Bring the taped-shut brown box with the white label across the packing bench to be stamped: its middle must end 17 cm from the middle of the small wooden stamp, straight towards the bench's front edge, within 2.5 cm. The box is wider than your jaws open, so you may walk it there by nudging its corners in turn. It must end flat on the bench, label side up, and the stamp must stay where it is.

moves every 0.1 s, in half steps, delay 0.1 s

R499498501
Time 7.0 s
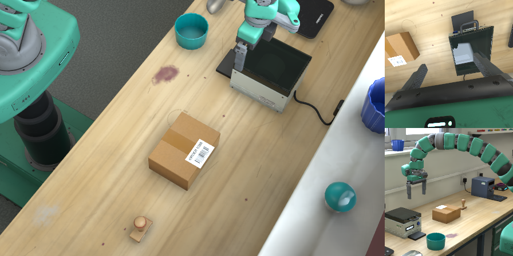C561 R549760449500600500553500585110e491678458

R496500490497500497500
R492500473495500491500
R481502442491500484500
R469506410487500479500
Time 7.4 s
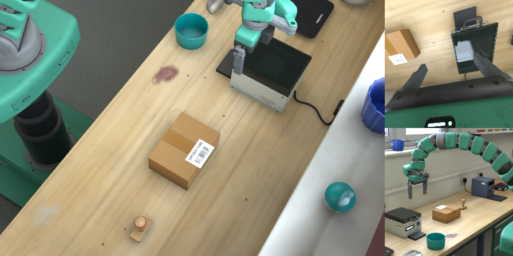C561 R548762443506600497553500585110e487676455

R463510391484500476500
R461516387484500476500
R461520387484500476500
R461526387484500476500
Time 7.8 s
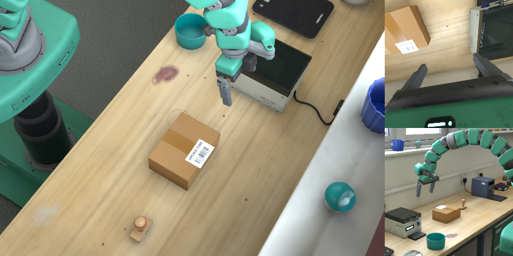C561 R540766420523596486553500585110e474672444

R467534393483500475500
R467542396483500475500
R467558406484500476500
R473572415484500476500
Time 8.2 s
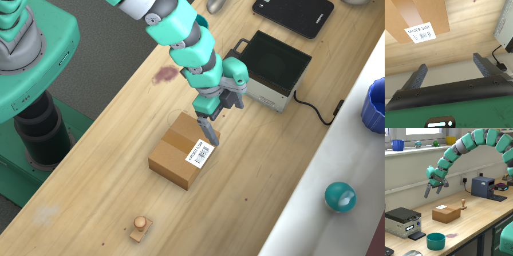C561 R533775398540589476553499585110e465676432

R480568438486500478500
R487554461487500482500
R494528481492500488500
hold
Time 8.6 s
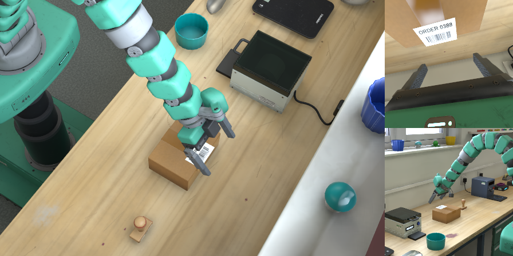C561 R530786389550581469553500585110e466684429

R501498499499500499500
R501496501
hold
R501516501
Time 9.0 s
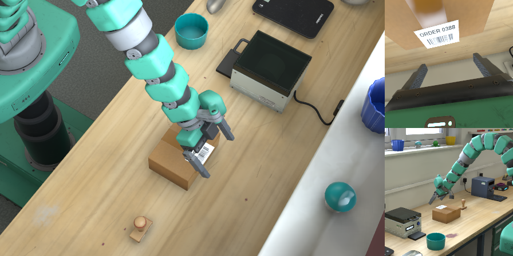C561 R530787389551580469553500585110e466685429

R503542503
R495556507
R484550512
R477532523499492499500
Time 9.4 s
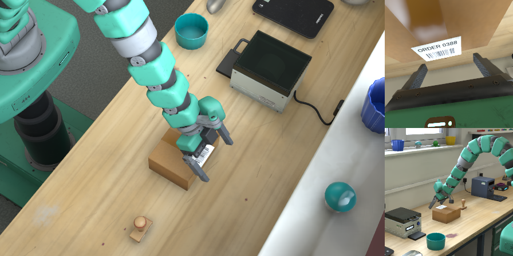C561 R530796390551580469553500585110e470690429

R472516535500480500500
R468504545501470501500
R469504546501466504500
R466504546500462503500
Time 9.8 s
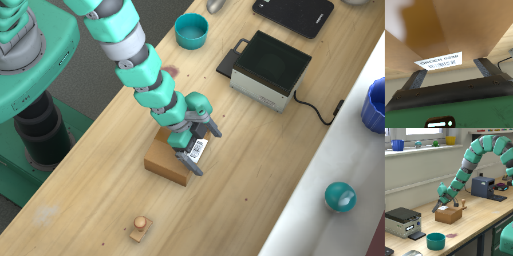C561 R524798398556580478537500593110e464691425

R462504547500460503500
R459504541500462503500
R458504537500462503500
R451504535500462503500
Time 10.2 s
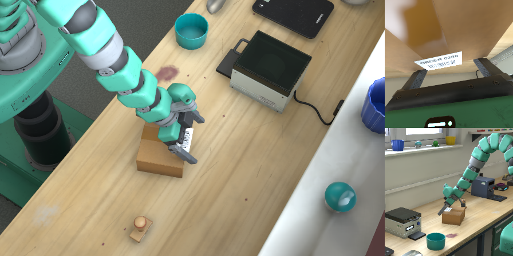C561 R516798407559580494511499599110e451691415

R447504534498462504500
R446504529500462503500
R443504523500460503500
R441504518499462501500
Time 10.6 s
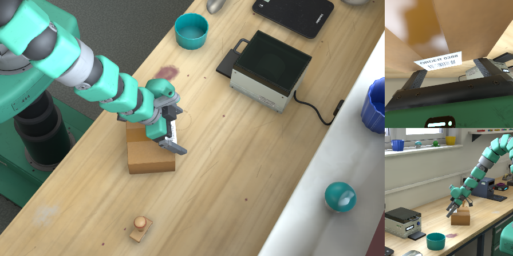C561 R505799414558581510484500599110e432696402

R437504513499462501500e390562448
R433504506499462501500e398560460
R431504500499460501500e407554470
R427504490499460501500e415544479
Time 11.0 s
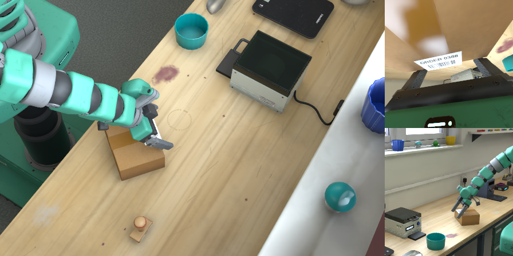C561 R493798416554581522462500592110e414705394

R426504483499462501500e434526483
R424504471499462501500e451506484
R421504463499462501500e463494482
R421502447500464500500e467494478
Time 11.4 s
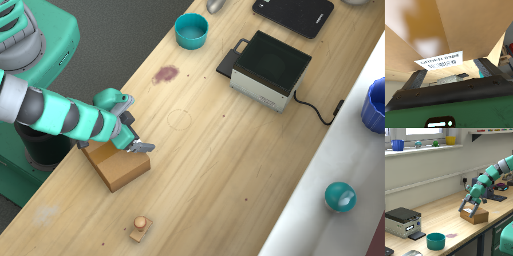C561 R478799412545582536438500579110e399710391

R424502439500468500500e477490475
R430502433500470500500
R436502431499474501500
R449502433499480501500
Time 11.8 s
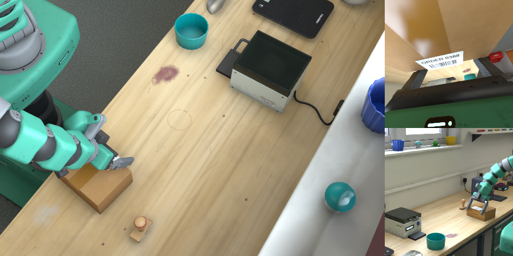C561 R463799399537581545423500563110e393709387

R462502445497484503500
R478502466497488500500
R490502485e528470483
R497502497499498501500
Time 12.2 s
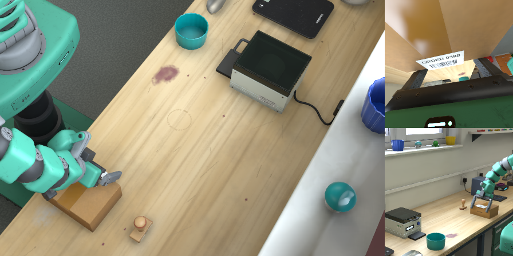C561 R456799389533581548417500556110e393708383

hold
hold
R500496500
R504476507
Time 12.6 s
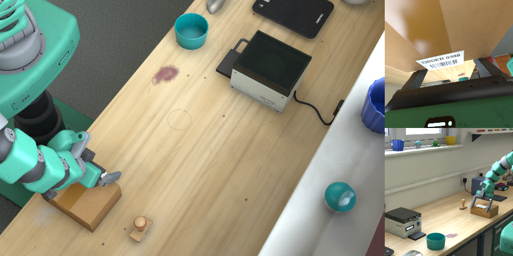C561 R456799389532582548417500556110e396704382

R508450512
R502430506e503442516
R495420494
R488416484
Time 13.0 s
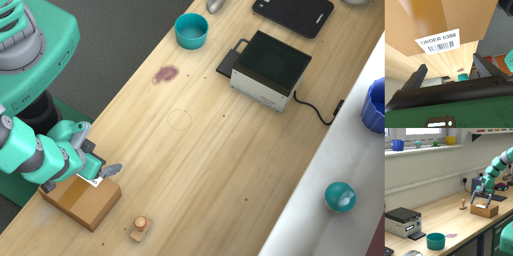C561 R456786390532582547417500556110e396694385

R484416479
R486432478
R487448482
R492468488
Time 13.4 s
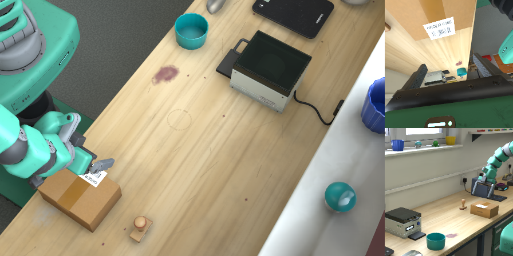C561 R453772385532582547417500556110e393686388

hold
hold
hold
hold
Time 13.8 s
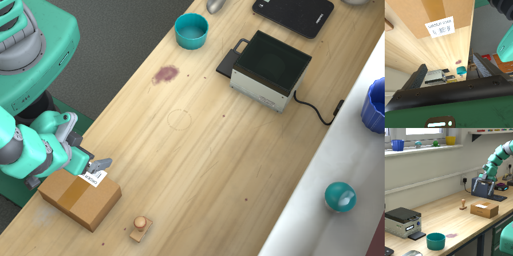C561 R453770385532582548417500556110e393685388

hold
R499496501
hold
hold
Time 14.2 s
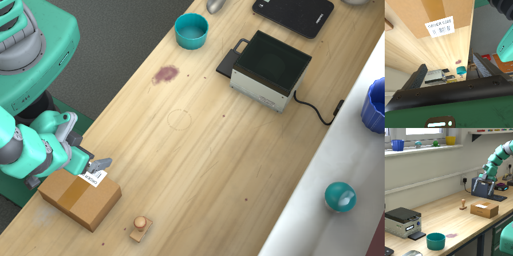C561 R453770385532582548417500556110e393685388

hold
hold
hold
hold
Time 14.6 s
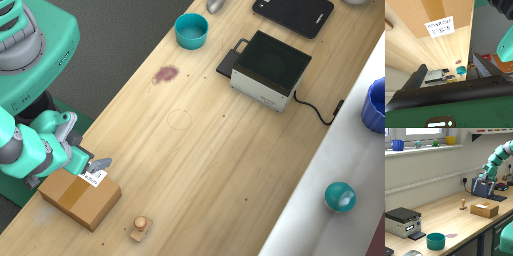C561 R453770385532582548417500556110e393685388

hold
hold
hold
hold
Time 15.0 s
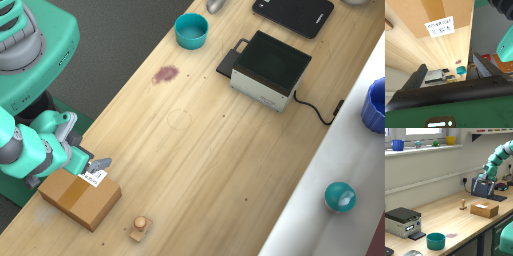C561 R453770385532582548417500556110e393685388

hold
hold
hold
hold
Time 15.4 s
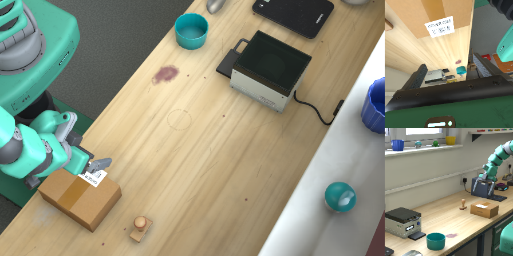C561 R453770385532582548417500556110e393685388

hold
hold
hold
hold
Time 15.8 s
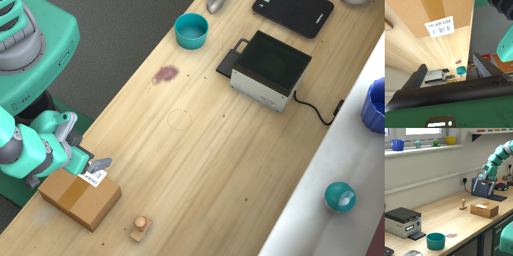C561 R453770385532582548417500556110e393685388

done
